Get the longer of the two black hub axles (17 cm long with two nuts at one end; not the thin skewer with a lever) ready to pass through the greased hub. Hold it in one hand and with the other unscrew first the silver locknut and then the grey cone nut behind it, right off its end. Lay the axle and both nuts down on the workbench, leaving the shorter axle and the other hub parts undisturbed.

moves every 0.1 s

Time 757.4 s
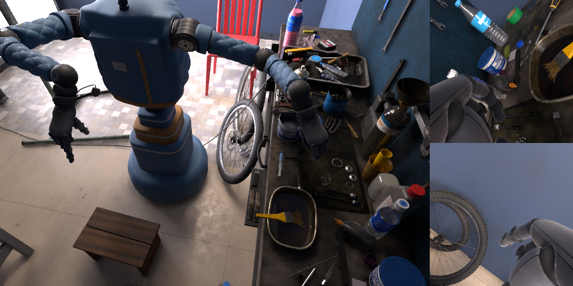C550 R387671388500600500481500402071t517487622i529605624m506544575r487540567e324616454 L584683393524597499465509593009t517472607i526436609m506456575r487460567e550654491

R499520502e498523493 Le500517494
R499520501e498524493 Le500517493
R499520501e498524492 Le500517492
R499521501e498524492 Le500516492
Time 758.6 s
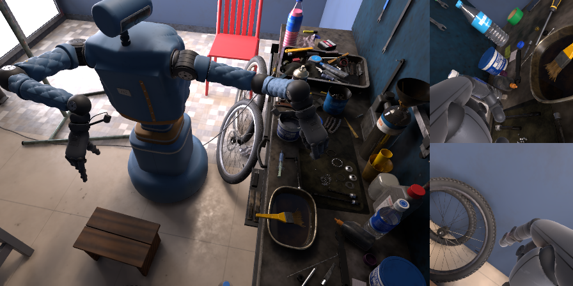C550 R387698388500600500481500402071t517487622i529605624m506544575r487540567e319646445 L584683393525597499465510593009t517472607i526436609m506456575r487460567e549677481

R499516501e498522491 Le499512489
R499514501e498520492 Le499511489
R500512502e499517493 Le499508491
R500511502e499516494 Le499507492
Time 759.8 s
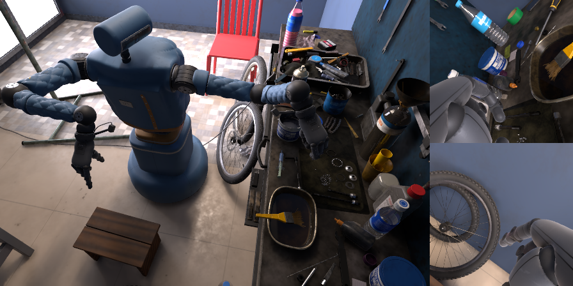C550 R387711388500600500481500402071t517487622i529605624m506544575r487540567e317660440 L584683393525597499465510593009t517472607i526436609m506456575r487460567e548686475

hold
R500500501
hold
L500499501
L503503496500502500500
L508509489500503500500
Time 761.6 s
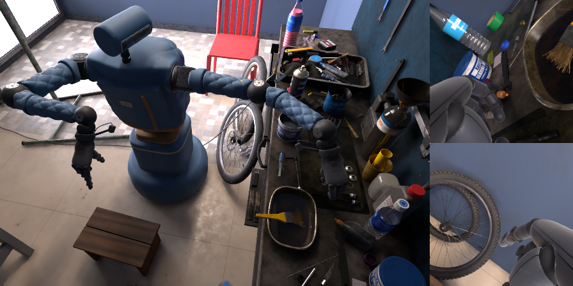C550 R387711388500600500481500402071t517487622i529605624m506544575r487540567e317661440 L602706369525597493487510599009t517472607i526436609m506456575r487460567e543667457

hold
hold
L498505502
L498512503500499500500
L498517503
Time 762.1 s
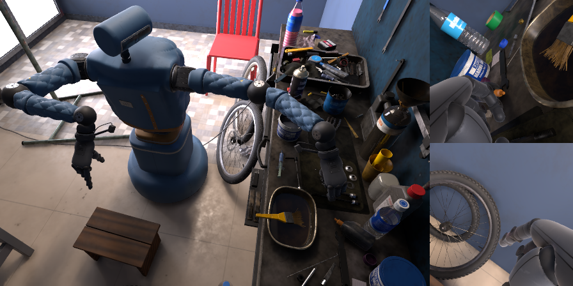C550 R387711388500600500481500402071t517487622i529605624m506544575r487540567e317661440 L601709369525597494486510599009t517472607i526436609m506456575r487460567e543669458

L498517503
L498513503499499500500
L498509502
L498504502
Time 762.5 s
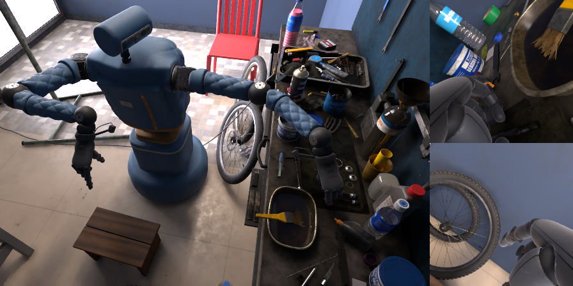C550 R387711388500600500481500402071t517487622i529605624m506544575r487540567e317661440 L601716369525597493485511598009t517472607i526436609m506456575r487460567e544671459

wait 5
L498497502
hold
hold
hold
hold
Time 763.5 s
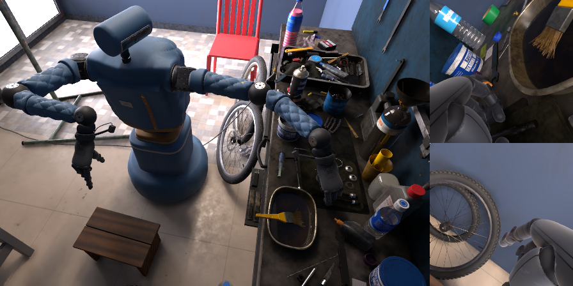C550 R387711388500600500481500402071t517487622i529605624m506544575r487540567e317661440 L601716369525597493485511598009t517472607i526436609m506456575r487460567e544671459

L498499503501500500500
L498501503
L498501502
L498501502
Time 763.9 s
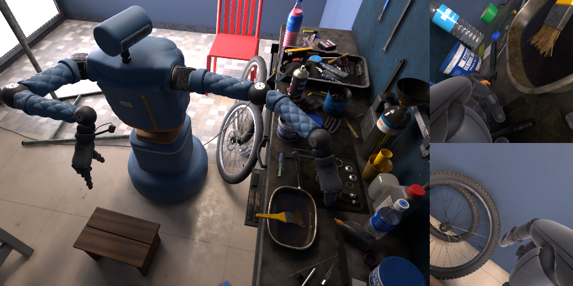C550 R387711388500600500481500402071t517487622i529605624m506544575r487540567e317661440 L601717369525597494485510598009t517472607i526436609m506456575r487460567e544671459

L498501502
L498501503
L498501502
L499501502
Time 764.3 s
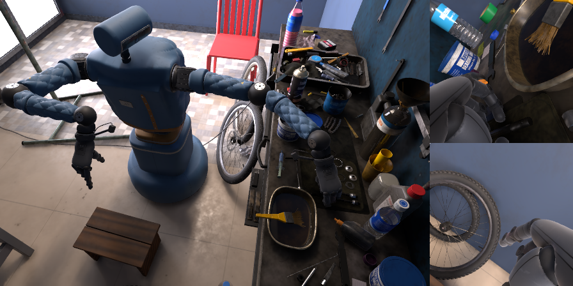C550 R387711388500600500481500402071t517487622i529605624m506544575r487540567e317661440 L601719369525597494485510598009t517472607i526436609m506456575r487460567e544672459

L499502502
L498503502
L499498502
Lt501501501
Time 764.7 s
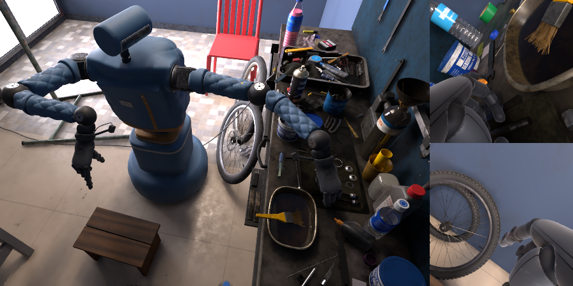C550 R387711388500600500481500402071t517487622i529605624m506544575r487540567e317661440 L601719369525597494485509598009t517471607i526436609m506456575r487460567e544672458

Lt501501501
hold
Lt501501501
hold
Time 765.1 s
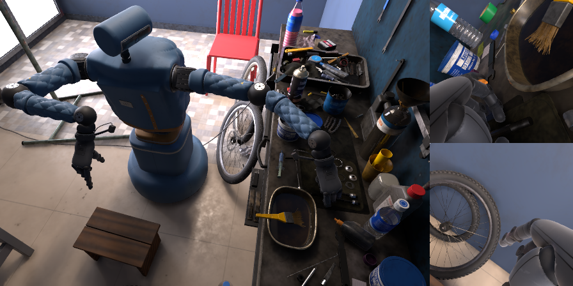C550 R387711388500600500481500402071t517487622i529605624m506544575r487540567e317661440 L601719369525597494485510598009t517472607i526436609m506456575r487460567e544672458

hold
Lt501501501
hold
Lt500499501i500501500
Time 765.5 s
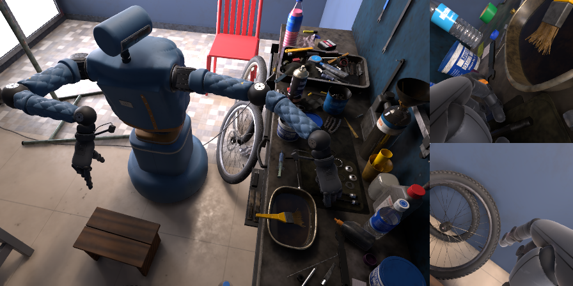C550 R387711388500600500481500402071t517487622i529605624m506544575r487540567e317661440 L601719369525597494485510598009t517472607i526436609m506456575r487460567e544671458

Lt500496500i500505500
L499500502499499500500
L499500502i499505500
Lt500498500i499505500
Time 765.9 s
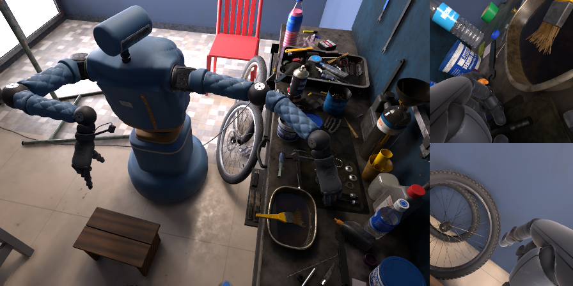C550 R387711388500600500481500402071t517487622i529605624m506544575r487540567e317661440 L601719369525597494484510598004t517469607i525440609m506456575r487460567e544672459

Li499505500
Lt500498501i499505500
Lt500497500i499505500
Lt500496500i499505500
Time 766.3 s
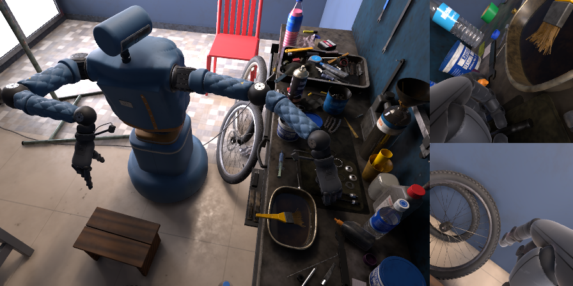C550 R387711388500600500481500402071t517487622i529605624m506544575r487540567e317661440 L601719369525597494484510598000t517466607i525446609m506456575r487460567e544672459

Lt501499499i500501499
Lt502492496i500507495m500500498r500500498
Lt503485492i499513490m500500497r500500497
Lt503483491i499516489
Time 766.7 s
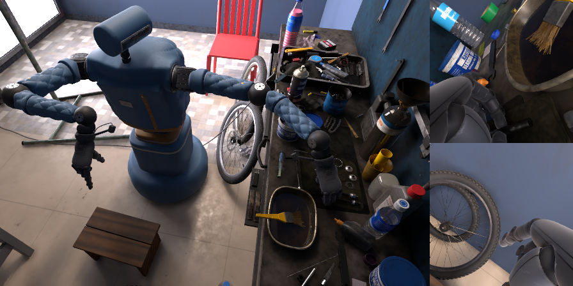C550 R387711388500600500481500402071t517487622i529605624m506544575r487540567e317661440 L601719369525597494484510598000t517464606i525447608m506456573r487460565e544672459

Li499516489m500500497r500500497
Lt504484493i499517489m500500497r500500497
Lm500500497
Lt505485493m500500497r500500497
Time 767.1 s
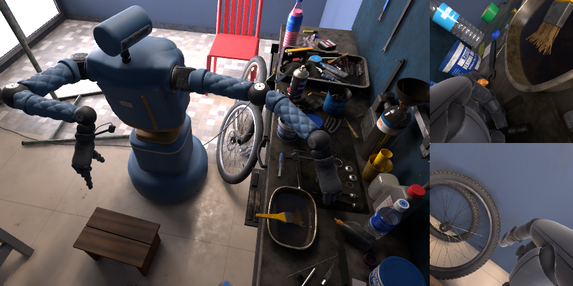C550 R387711388500600500481500402071t517487622i529605624m506544575r487540567e317661440 L601719369525597494484510598000t515463606i524448609m506456569r487460562e544672459

hold
Li499516488m500500497r500500497
hold
Lm500500497r500499498
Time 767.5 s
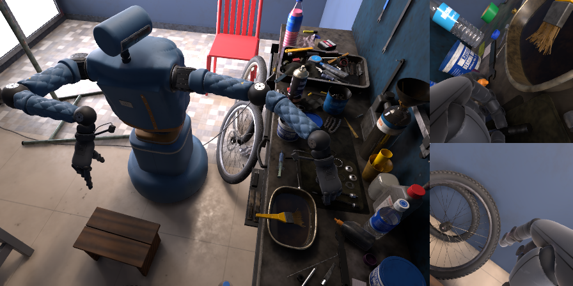C550 R387711388500600500481500402071t517487622i529605624m506544575r487540567e317661440 L601719369525597494484510598000t515463606i524448609m506456566r487460559e544672459

hold
hold
Lm500499498r500499499
hold
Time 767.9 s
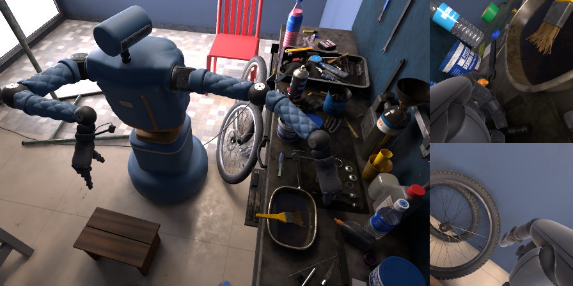C550 R387711388500600500481500402071t517487622i529605624m506544575r487540567e317661440 L601719369525597494484510598000t515463606i524448609m506456564r487458557e544672459

hold
hold
hold
hold
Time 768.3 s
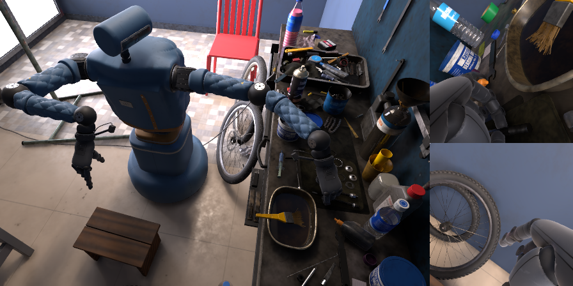C550 R387711388500600500481500402071t517487622i529605624m506544575r487540567e317661440 L601719369525597494484510598000t515463606i524448609m506455563r487458557e544672459

hold
hold
Lt506485493i499517487r500499499
hold
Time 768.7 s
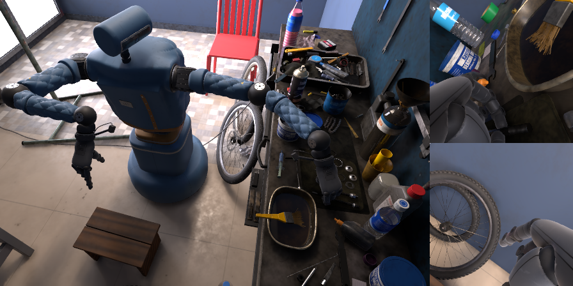C550 R387711388500600500481500402071t517487622i529605624m506544575r487540567e317661440 L601719369525597494484510598000t515463606i524448609m506455563r486458556e544672459

hold
hold
hold
hold
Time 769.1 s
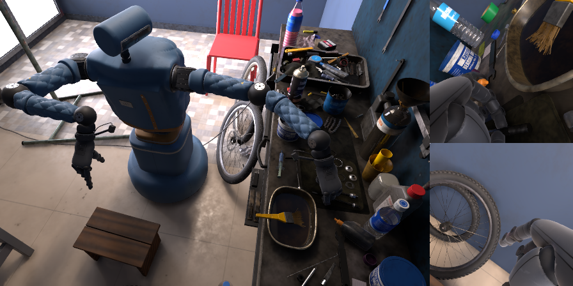C550 R387711388500600500481500402071t517487622i529605624m506544575r487540567e317661440 L601719369525597494484510598000t515463606i524448609m506455563r486457556e544672459

hold
hold
hold
hold
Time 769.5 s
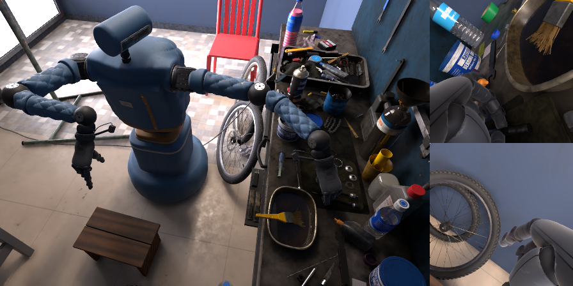C550 R387711388500600500481500402071t517487622i529605624m506544575r487540567e317661440 L601719369525597494484510598000t515463606i524448609m506455563r486457556e544672459

hold
hold
hold
hold
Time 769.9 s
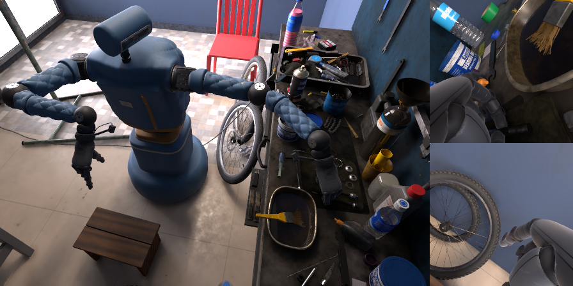C550 R387711388500600500481500402071t517487622i529605624m506544575r487540567e317661440 L601719369525597494484510598000t515463606i524448609m506455563r486457556e544672459

hold
hold
hold
hold
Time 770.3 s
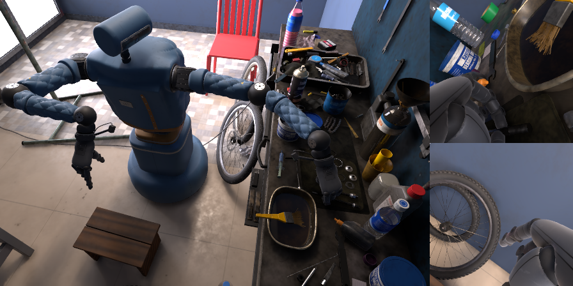C550 R387711388500600500481500402071t517487622i529605624m506544575r487540567e317661440 L601719369525597494484510598000t515463606i524448609m506455563r486457556e544672459

hold
hold
hold
hold
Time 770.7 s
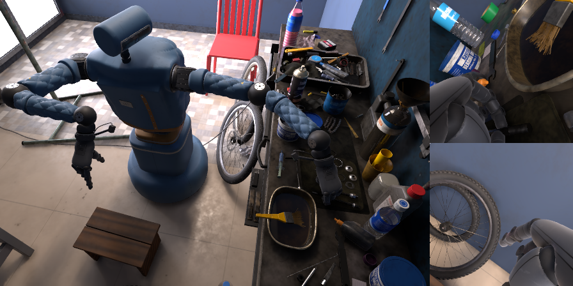C550 R387711388500600500481500402071t517487622i529605624m506544575r487540567e317661440 L601719369525597494484510598000t515463606i524448609m506455563r486457556e544672459

Li499517486
hold
hold
hold
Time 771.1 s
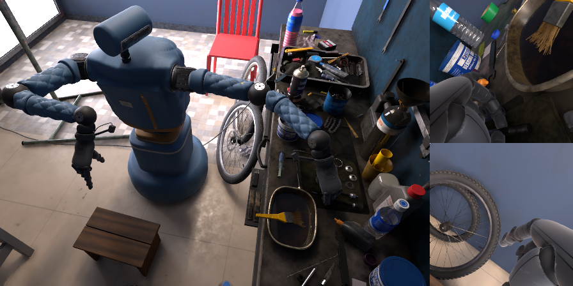C550 R387711388500600500481500402071t517487622i529605624m506544575r487540567e317661440 L601719369525597494484510598000t515463606i524448609m506455563r486457556e544672459

hold
hold
hold
hold
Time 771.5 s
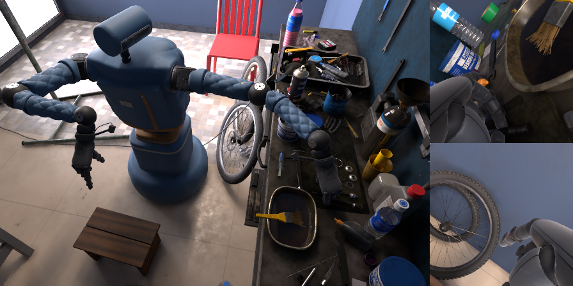C550 R387711388500600500481500402071t517487622i529605624m506544575r487540567e317661440 L601719369525597494484510598000t515463606i524448609m506455563r486457556e544672459

Lt507485493i499518485
hold
hold
hold
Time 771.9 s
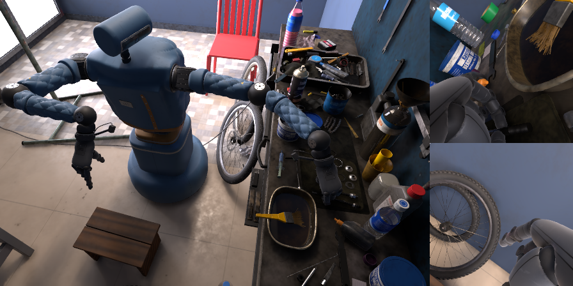C550 R387711388500600500481500402071t517487622i529605624m506544575r487540567e317661440 L601719369525597494484510598000t515463606i524448609m506455563r486457556e544672459

hold
hold
hold
hold
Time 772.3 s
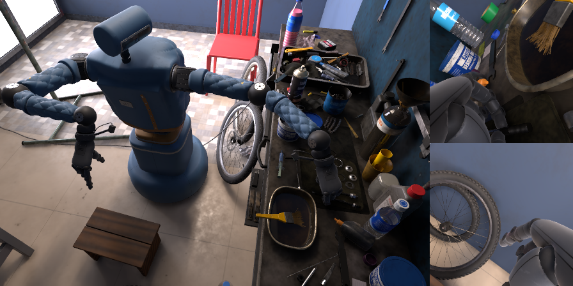C550 R387711388500600500481500402071t517487622i529605624m506544575r487540567e317661440 L601719369525597494484510598000t515463606i524448609m506455563r486457556e544672459

hold
hold
hold
hold
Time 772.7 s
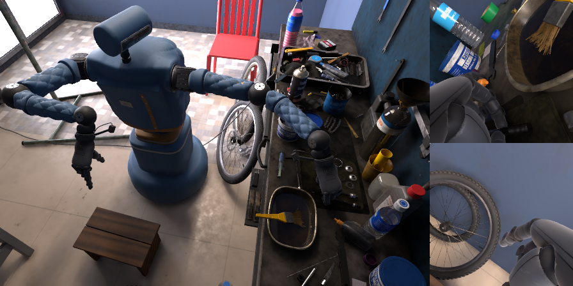C550 R387711388500600500481500402071t517487622i529605624m506544575r487540567e317661440 L601719369525597494484510598000t515463606i524448609m506455563r486457556e544672459

hold
hold
hold
hold
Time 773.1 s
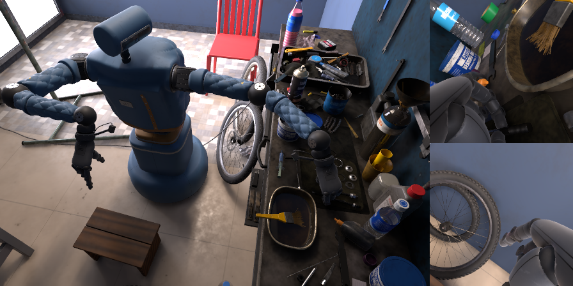C550 R387711388500600500481500402071t517487622i529605624m506544575r487540567e317661440 L601719369525597494484510598000t515463606i524448609m506455563r486457556e544672459

Lt507486494
hold
hold
hold
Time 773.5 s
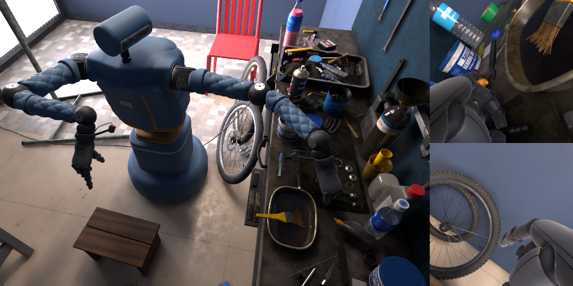C550 R387711388500600500481500402071t517487622i529605624m506544575r487540567e317661440 L601719369525597494484510598000t516463606i524448609m506455563r486457556e544672459

hold
hold
hold
hold
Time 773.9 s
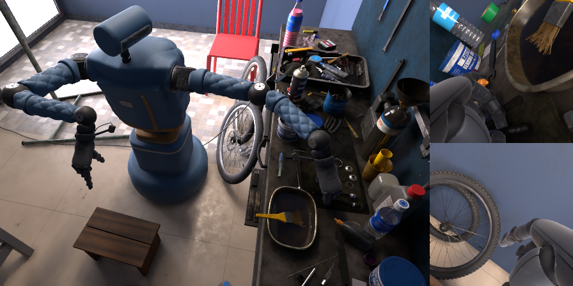C550 R387711388500600500481500402071t517487622i529605624m506544575r487540567e317661440 L601719369525597494484510598000t516463606i524448609m506455563r486457556e544672459

hold
hold
hold
hold
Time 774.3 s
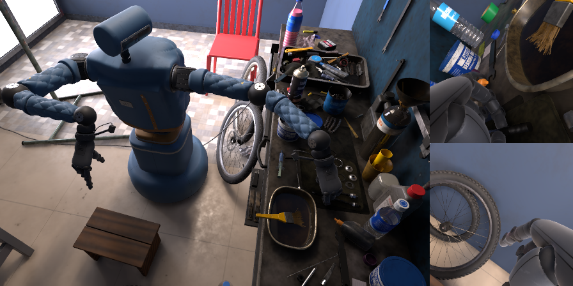C550 R387711388500600500481500402071t517487622i529605624m506544575r487540567e317661440 L601719369525597494484510598000t516463606i524448609m506455563r486457556e544672459

hold
hold
hold
hold
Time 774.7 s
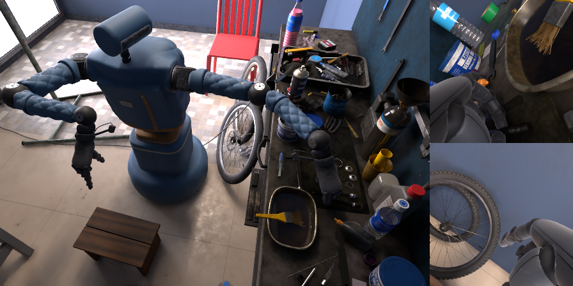C550 R387711388500600500481500402071t517487622i529605624m506544575r487540567e317661440 L601719369525597494484510598000t516463606i524448609m506455563r486457556e544672459

hold
Lt508486494i499518484
hold
L499494503
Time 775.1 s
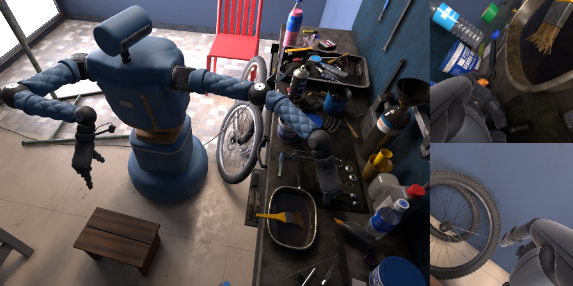C550 R387711388500600500481500402071t517487622i529605624m506544575r487540567e317661440 L601719369525597494484510598000t517464606i524448609m506455563r486457556e544672459

L499489503500500499500
L497481502t506489497i499515487
L495475503t504493498i499511491
L487475507t503494499i499510493
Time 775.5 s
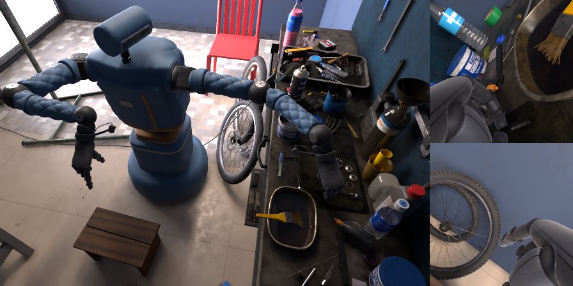C550 R387711388500600500481500402071t517487622i529605624m506544575r487540567e317661440 L600711369525597494485510598000t518465607i524447609m506455563r486457556e544671460

L477478511t503492497i499511491
L468480514t503489496i499513490
L463482517t504487494i499514488
L466485517t504486493i499516487
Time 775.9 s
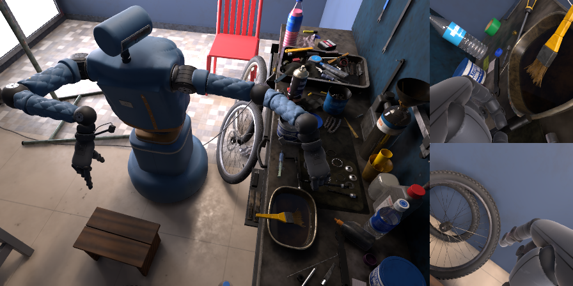C550 R387711388500600500481500402071t517487622i529605624m506544575r487540567e317661440 L587704375526596493484511598000t518465607i524447609m506455563r486457556e548681471

L472488514t504484492i499517485
L482492509i499517486
hold
hold
